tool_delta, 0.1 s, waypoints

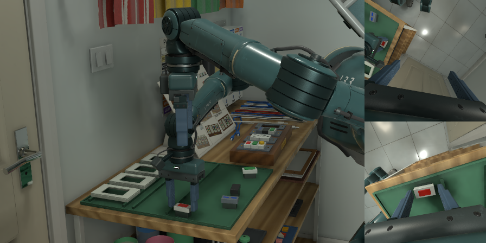R -14 538 1200, 1 100 -1, -88 1 48, 56. L -2 274 963, 0 100 0, -9 0 -100, 110. Base. Camera 1396, -1 26 97, 100 3 0

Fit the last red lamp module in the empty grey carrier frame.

R500500499500500500460 L500500501 B500500500
